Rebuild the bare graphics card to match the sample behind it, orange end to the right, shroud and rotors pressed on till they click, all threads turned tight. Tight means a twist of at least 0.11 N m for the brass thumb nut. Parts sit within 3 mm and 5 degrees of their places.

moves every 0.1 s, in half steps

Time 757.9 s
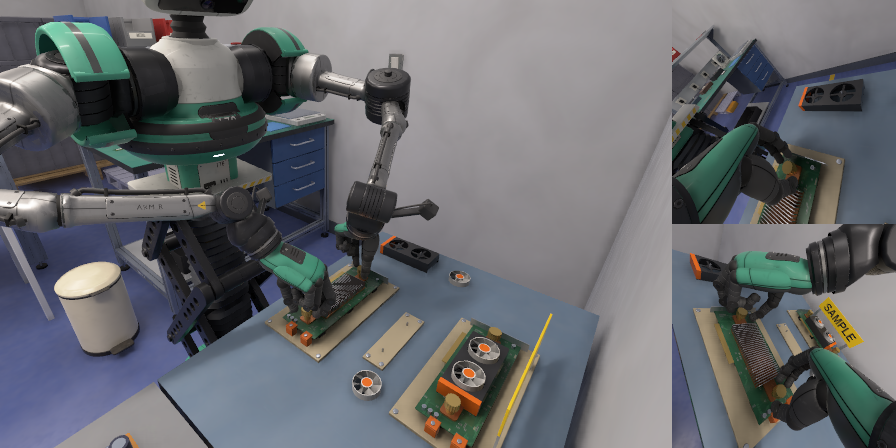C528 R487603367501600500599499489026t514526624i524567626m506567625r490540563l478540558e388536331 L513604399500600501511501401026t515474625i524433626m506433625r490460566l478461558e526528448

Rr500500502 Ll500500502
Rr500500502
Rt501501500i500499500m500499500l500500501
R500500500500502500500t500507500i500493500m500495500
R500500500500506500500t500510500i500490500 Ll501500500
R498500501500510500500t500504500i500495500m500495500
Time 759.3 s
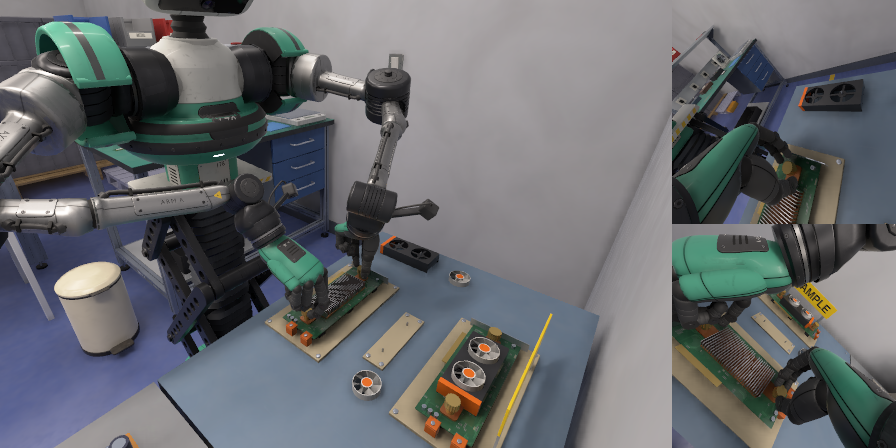C528 R487603368502600500584499446010t510535624i524559625m507562625r491540561l479540555e394542332 L513604399500600501511501401026t515474625i524433626m506433625r490460566l479461560e526528448

R500500500498554501500m499487494r500500497l500500498
R499498498498554501500t510525490i498488495m498486493l500500498
R500498500498554501500t512526489m498485493r499501497l500501498
R499498498500554500500t514527488i497488495l500501498
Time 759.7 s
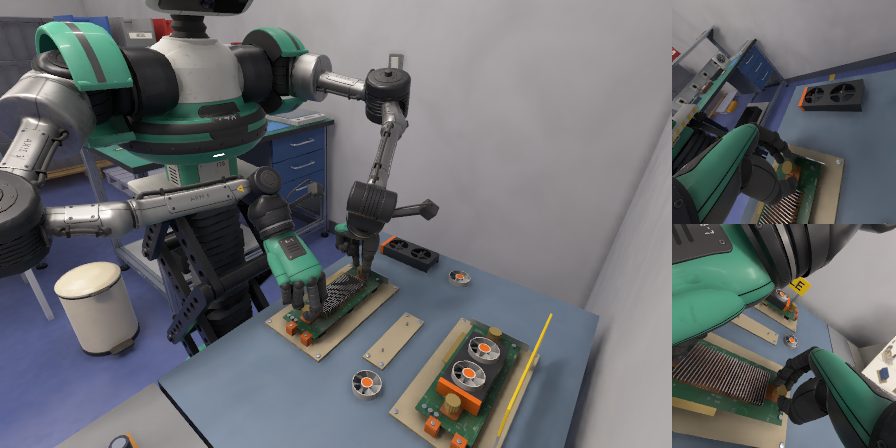C528 R487603368502600500558499419008t508537623i525557625m505561625r490541558l479540553e403546335 L513604399500600501511501401026t515474625i524433626m506433625r490460566l479461560e526528448

R499498498500552500500t514526489e546520519
R499498498498536501500t515525489r500501499l500501499
Rt515523490
R500498497501504502500t515522491i495490496m501486494r500501499l500501499
